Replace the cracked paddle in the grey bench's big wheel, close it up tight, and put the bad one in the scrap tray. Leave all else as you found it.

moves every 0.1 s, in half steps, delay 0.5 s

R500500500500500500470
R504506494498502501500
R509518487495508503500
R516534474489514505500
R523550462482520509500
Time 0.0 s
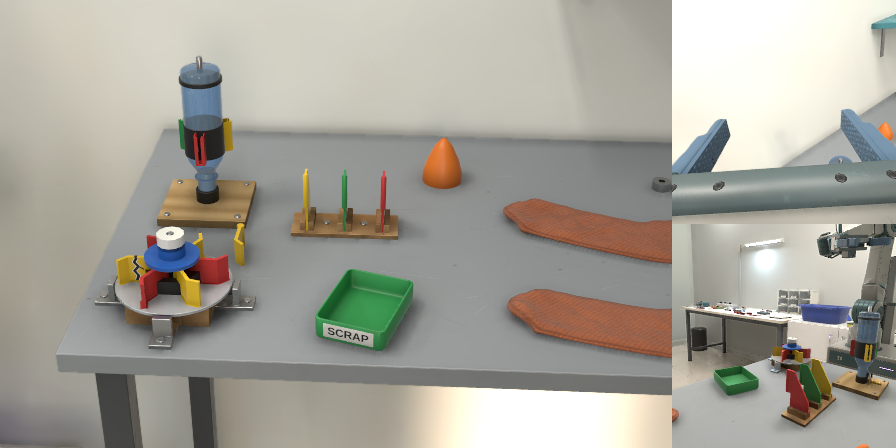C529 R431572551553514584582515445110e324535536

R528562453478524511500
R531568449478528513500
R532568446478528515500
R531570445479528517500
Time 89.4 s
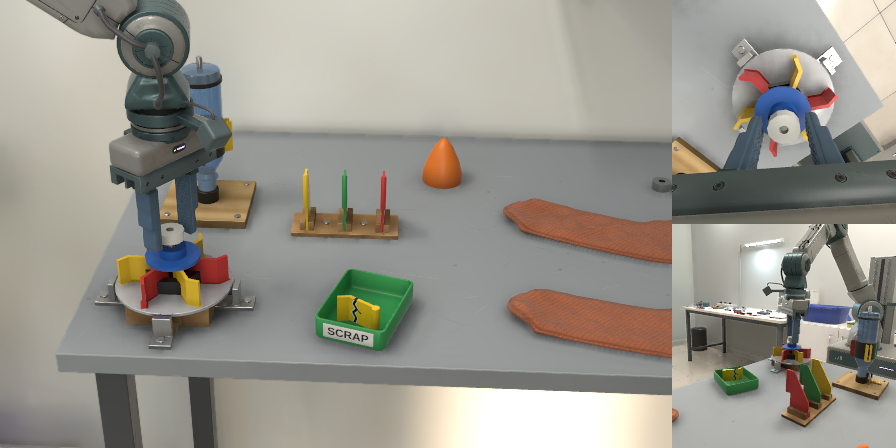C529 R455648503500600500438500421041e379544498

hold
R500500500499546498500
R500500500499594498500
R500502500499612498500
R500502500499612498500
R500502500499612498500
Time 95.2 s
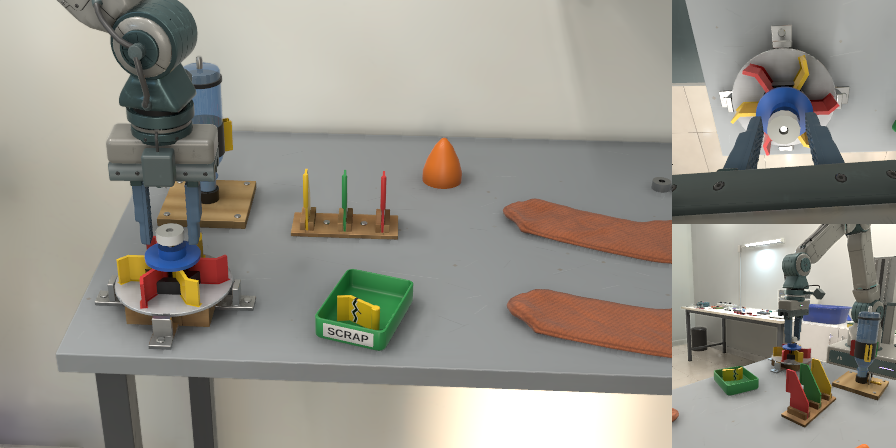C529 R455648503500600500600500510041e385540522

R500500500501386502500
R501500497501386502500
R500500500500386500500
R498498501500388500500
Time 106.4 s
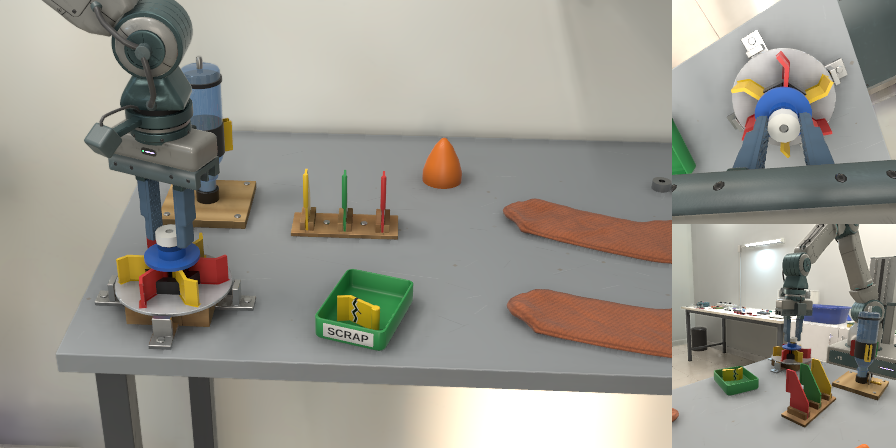C529 R455648503500600500415500553029e381541509

R497500499499608498500
R498500501500582500500e503498505
R498500501500554500500
R498502501500540500500
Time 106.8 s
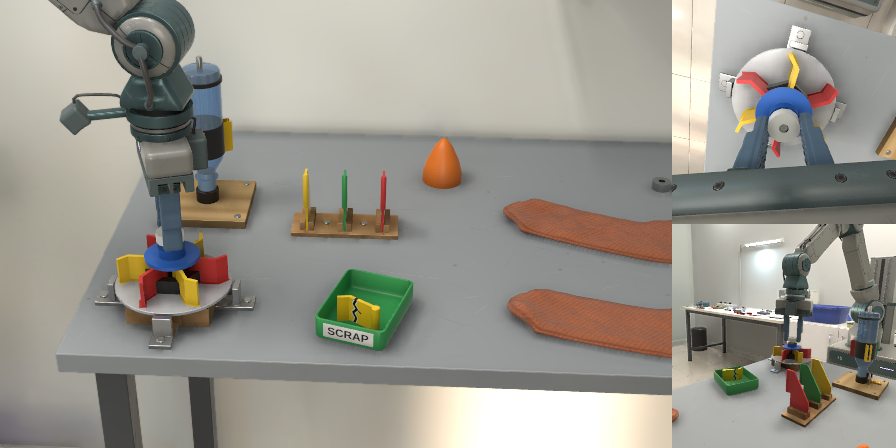C529 R455648503500600500482500598029e383540514

R498502501500538500500
R500502500499538503500
R500502500499536503500
R498500501500536500500
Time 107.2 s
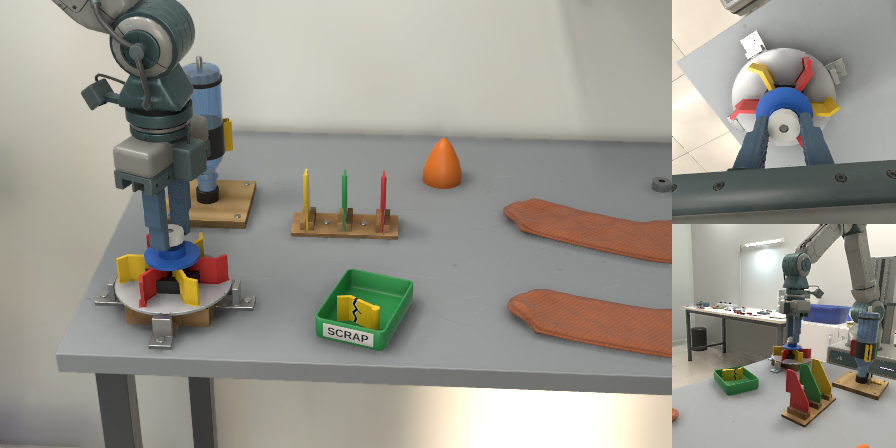C529 R455648503500600500549500587029e383540517

R498500501500538500500
R498500501500538500500
R498500501500536500500
R498500501500536500500
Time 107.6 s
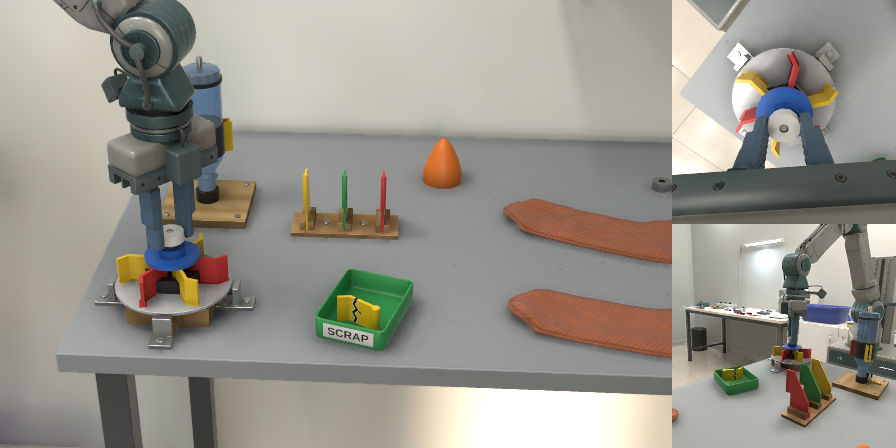C529 R455648503500600500569500572029e384540518

R500500500499538503500
R500500500499538503500
R498500501500536500500
R498502501500536500500
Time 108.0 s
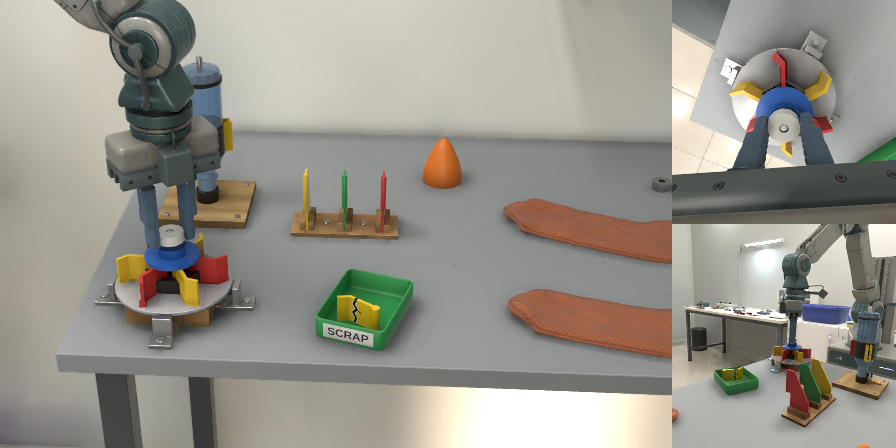C529 R455648503500600500588500548029e384539519

R498500501500538500500
R500500500501538502500
R500500500501542502500
R498500501500568500500
